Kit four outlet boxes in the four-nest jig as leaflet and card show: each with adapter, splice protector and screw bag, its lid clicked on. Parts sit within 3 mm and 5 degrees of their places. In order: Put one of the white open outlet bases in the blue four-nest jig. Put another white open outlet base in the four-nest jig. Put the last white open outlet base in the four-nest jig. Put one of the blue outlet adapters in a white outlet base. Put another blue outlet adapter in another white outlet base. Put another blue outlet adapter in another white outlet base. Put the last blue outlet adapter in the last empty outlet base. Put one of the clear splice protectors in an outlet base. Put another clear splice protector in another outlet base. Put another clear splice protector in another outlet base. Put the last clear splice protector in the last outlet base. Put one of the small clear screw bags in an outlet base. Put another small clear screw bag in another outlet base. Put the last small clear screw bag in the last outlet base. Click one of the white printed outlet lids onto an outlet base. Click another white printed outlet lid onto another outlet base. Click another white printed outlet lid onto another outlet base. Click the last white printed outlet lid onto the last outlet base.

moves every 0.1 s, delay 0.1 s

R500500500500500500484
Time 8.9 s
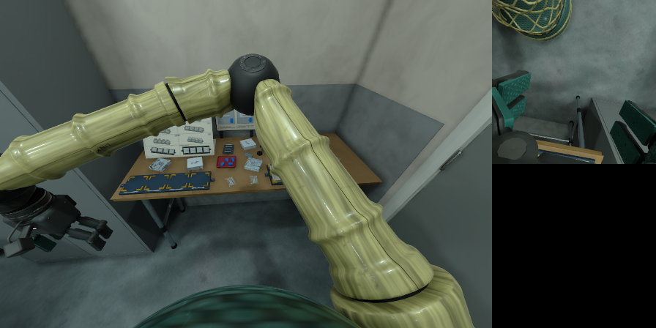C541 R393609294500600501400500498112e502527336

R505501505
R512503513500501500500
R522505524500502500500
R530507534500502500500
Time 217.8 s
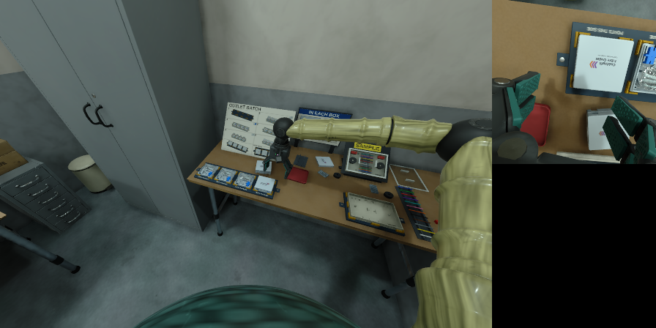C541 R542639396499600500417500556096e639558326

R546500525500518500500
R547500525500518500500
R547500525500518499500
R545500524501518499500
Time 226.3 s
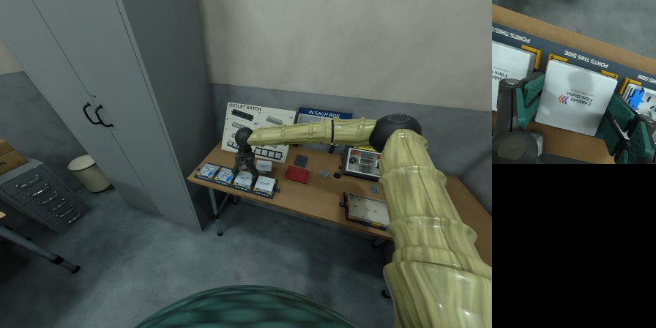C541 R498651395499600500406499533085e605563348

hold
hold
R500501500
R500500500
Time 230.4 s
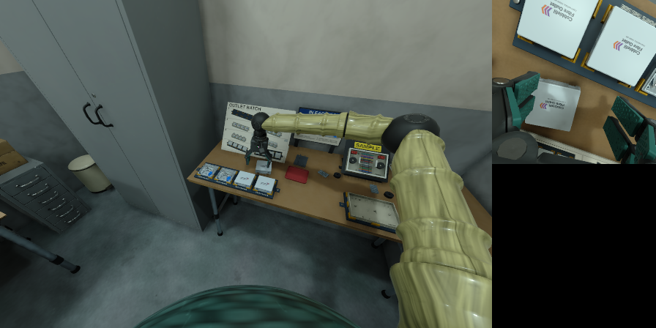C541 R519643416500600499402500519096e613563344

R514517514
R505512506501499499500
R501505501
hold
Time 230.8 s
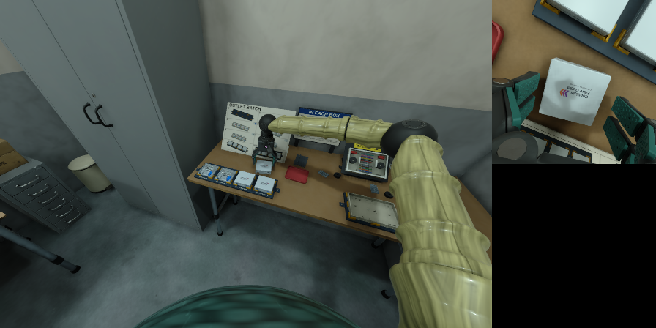C541 R525648422500600500401500515097e613565344

hold
hold
hold
hold
hold
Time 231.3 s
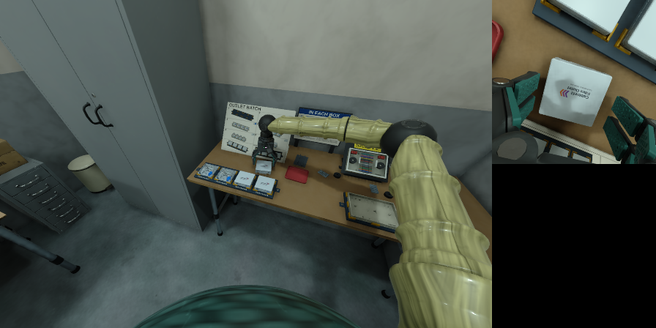C541 R525649422500600500401500516096e613565344

R499500500
hold
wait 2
R500505499500501500500
R501511499
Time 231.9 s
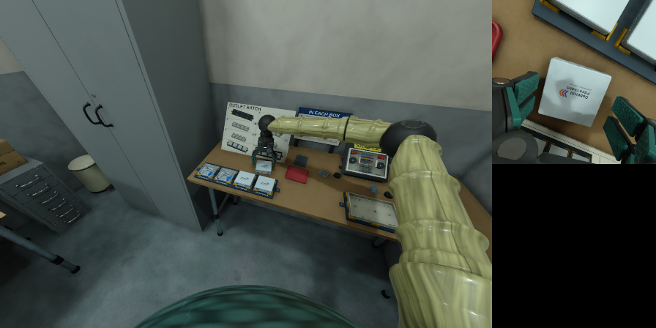C541 R525649422500600500401500516096e613566345

R501511499
R500507500
R499503500
hold
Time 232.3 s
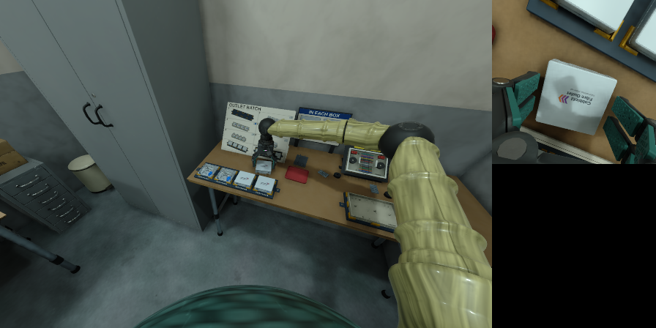C541 R525653421500600500401500516097e613567345

R500500500
R500500500500500500482
hold
hold
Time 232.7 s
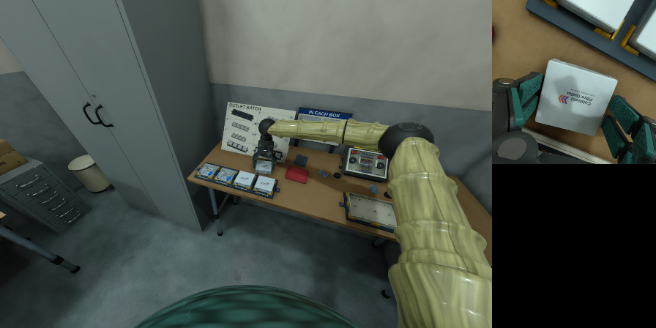C541 R525653421500600500401500516086e613567345

hold
hold
hold
R498489499500500500490
R495478498500501500500
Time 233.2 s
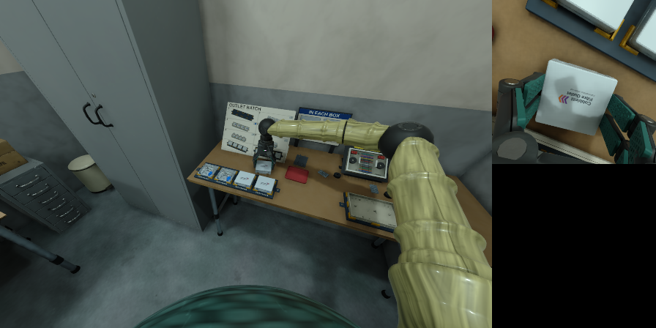C541 R525652421500600500401500516085e613567345

R481472494500502500500
R466476489500503500500
R456484486500504500500
R451490485500505500500e472496512
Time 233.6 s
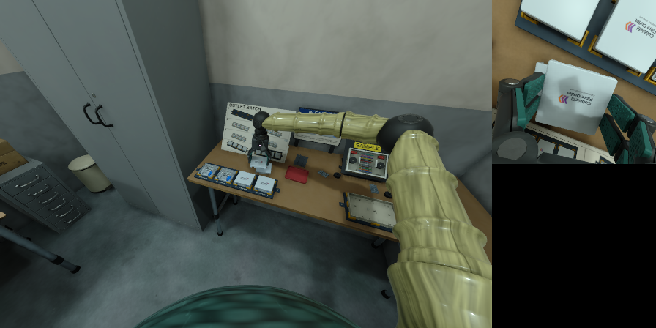C541 R512642417500600500402500521085e607561347

R451496484500505500500
R450500483500505500500
R450501483500505500500
R450501484500504500500
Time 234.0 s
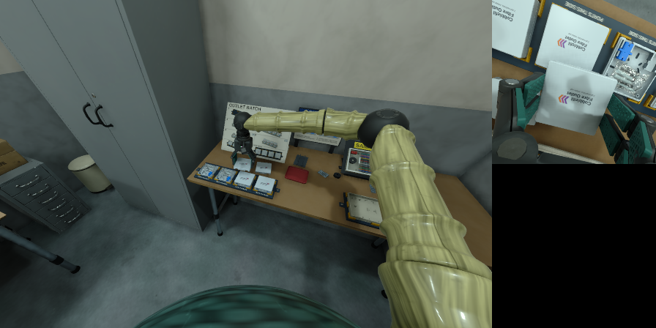C541 R491641410501600500404500528085e593560352

R454504485500504500500
R460508487500504501500
R471513490500503501500
R482515494
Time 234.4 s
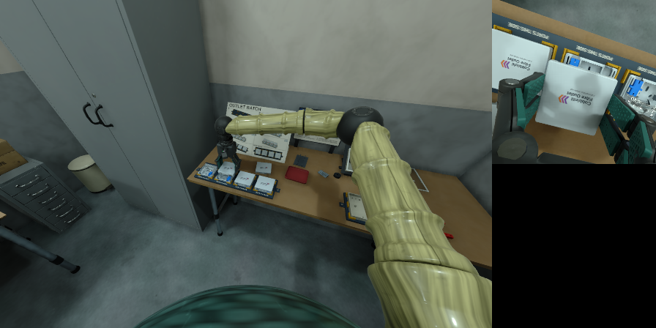C541 R474645405500600500406500534085e580561356

R492510498500501500500
R498503499
hold
hold
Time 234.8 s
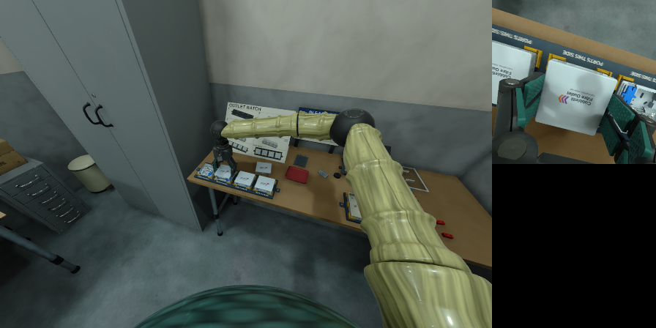C541 R472647404500600500406500534085e578562356

hold
hold
R501505500
R502511501
R501512501
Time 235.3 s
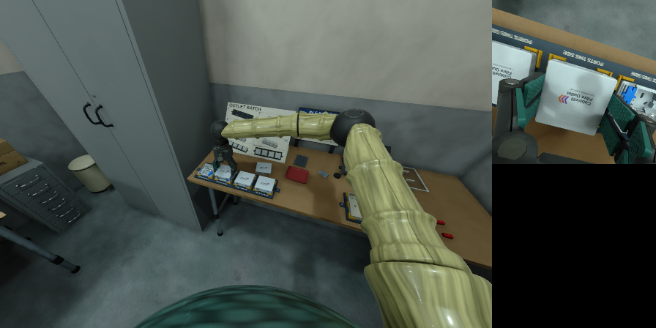C541 R472649405500600500406500534085e579563356

R500508500
hold
hold
R500502500
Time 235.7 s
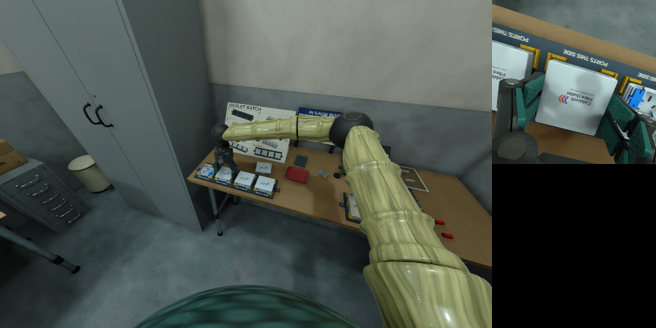C541 R473651405500600500406500534085e578564356

hold
R500503500
R500506500
R500509500
R500512500
R500515500
R500515500
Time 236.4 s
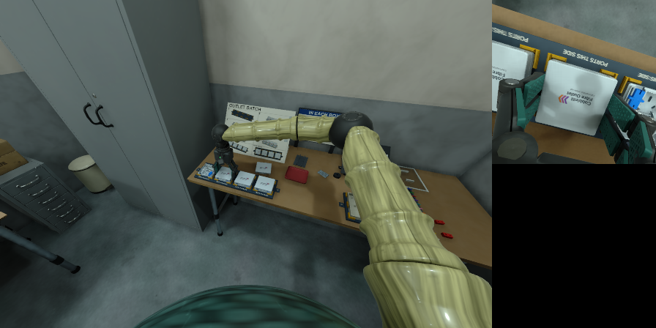C541 R472652405500600500406500534085e578565357

hold
hold
R500508500
R500502500
R500501500
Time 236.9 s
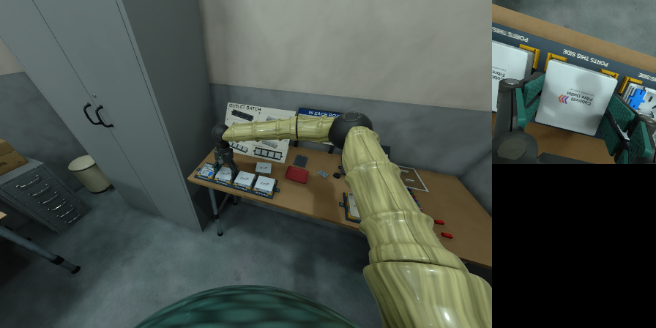C541 R472651405500600500406500534085e578564357

hold
hold
R500501500500500500511
hold
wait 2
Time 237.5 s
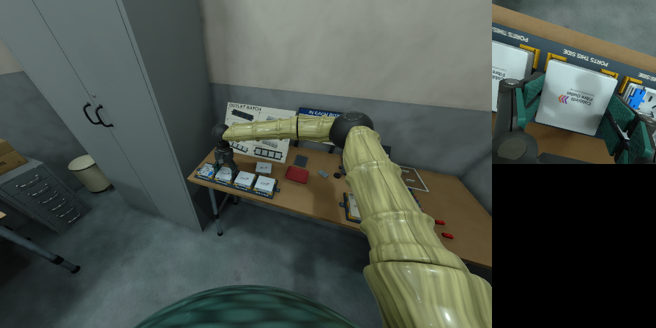C541 R473651405500600500406500534085e578564356

hold
hold
hold
hold
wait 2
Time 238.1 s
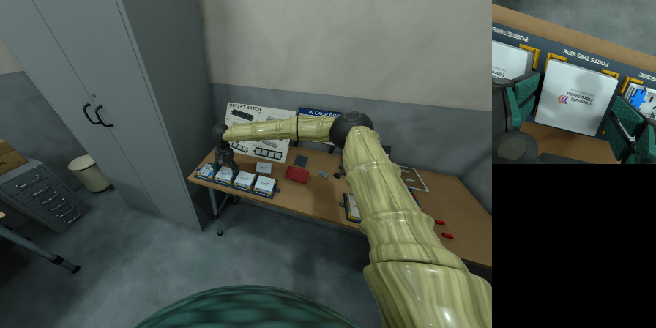C541 R473652405500600500406500534096e578564356

R502489500
R506478502500499500500
R521475507500497500500
R537480511500496500500e530494492
